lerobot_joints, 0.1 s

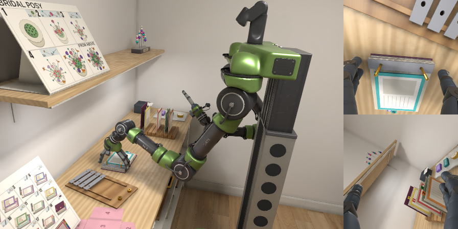R joints -10 -49 140 -146 -53 -93, 318 -354 292, 59 -79 16, -35 -43 -83, 126, tips 0 -80 142, 12 80 143, -12 79 144. L joints -18 21 91 -8 -72 -161, 630 49 39, 0 -9 -100, 100 0 0, 126, tips 0 79 143, 12 -78 144, -12 -77 144. Torso joints 564. Base. Camera 155 1094 760, 17 -92 -36, -98 -20 6
{"right_j1.pos": -10.0, "right_j2.pos": -49.2, "right_j3.pos": 139.5, "right_j4.pos": -146.2, "right_j5.pos": -52.6, "right_j6.pos": -92.6, "right_grip.pos": 100, "right_thumb_x.pos": 0.0, "right_thumb_y.pos": -80.5, "right_thumb_z.pos": 142.3, "right_index_x.pos": 11.5, "right_index_y.pos": 79.7, "right_index_z.pos": 143.5, "right_middle_x.pos": -11.5, "right_middle_y.pos": 79.1, "right_middle_z.pos": 143.9, "left_j1.pos": -17.6, "left_j2.pos": 20.9, "left_j3.pos": 91.1, "left_j4.pos": -7.8, "left_j5.pos": -72.3, "left_j6.pos": -161.1, "left_grip.pos": 100, "left_thumb_x.pos": 0.0, "left_thumb_y.pos": 79.0, "left_thumb_z.pos": 143.2, "left_index_x.pos": 11.5, "left_index_y.pos": -77.6, "left_index_z.pos": 144.5, "left_middle_x.pos": -11.5, "left_middle_y.pos": -77.3, "left_middle_z.pos": 144.5, "t1.pos": 563.6, "forward.pos": 0.0, "left.pos": 0.0, "turn_left.pos": 0.0}

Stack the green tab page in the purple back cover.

{"right_j1.pos": -10.0, "right_j2.pos": -49.2, "right_j3.pos": 139.5, "right_j4.pos": -146.2, "right_j5.pos": -52.6, "right_j6.pos": -92.6, "right_grip.pos": 100, "right_thumb_x.pos": 0.0, "right_thumb_y.pos": -80.3, "right_thumb_z.pos": 142.2, "right_index_x.pos": 11.5, "right_index_y.pos": 80.0, "right_index_z.pos": 143.3, "right_middle_x.pos": -11.5, "right_middle_y.pos": 79.8, "right_middle_z.pos": 143.6, "left_j1.pos": -17.5, "left_j2.pos": 21.4, "left_j3.pos": 91.9, "left_j4.pos": -7.7, "left_j5.pos": -73.6, "left_j6.pos": -161.3, "left_grip.pos": 100, "left_thumb_x.pos": 0.0, "left_thumb_y.pos": 79.4, "left_thumb_z.pos": 142.9, "left_index_x.pos": 11.5, "left_index_y.pos": -77.9, "left_index_z.pos": 144.3, "left_middle_x.pos": -11.5, "left_middle_y.pos": -77.6, "left_middle_z.pos": 144.3, "t1.pos": 563.6, "forward.pos": 0.0, "left.pos": -0.1, "turn_left.pos": 0.0}
